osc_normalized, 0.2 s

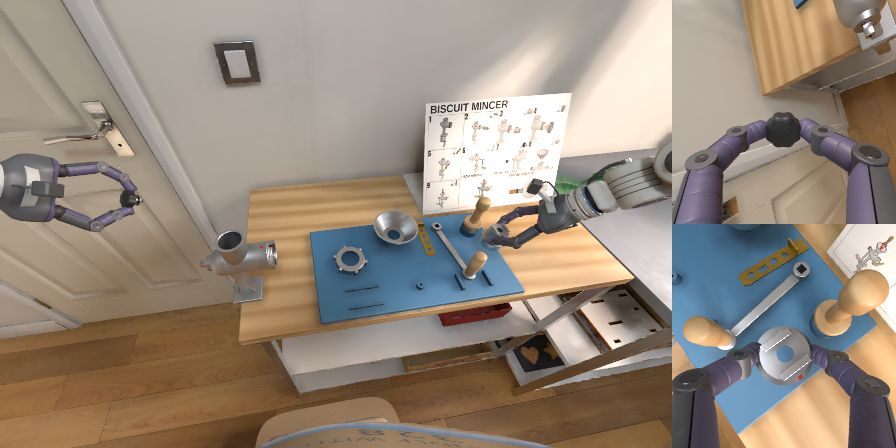R 428 -448 101, 33 41 -85, 78 -62 0, 35, tips 0 -25 145, 0 26 146. L 498 298 255, 49 -50 -72, -74 20 -64, 23, tips 0 19 145, 0 -20 146. Base. Head -9 49. Camera 99 -13 583, 65 -10 -75, -16 -99 0

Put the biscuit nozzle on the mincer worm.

[0.022, 0.111, 0.025, -0.008, -0.087, 0.197, 0.69, 0.000, 0.000, 0.000, 0.000, 0.000, 0.000, 0.000, 0.000, 0.000, 0.000, 0.000, 0.000, 0.87, 0.000, 0.000, 0.000, 0.000, 0.000, 0.000, 0.000, 0.000, 0.000, 0.000, 0.000]
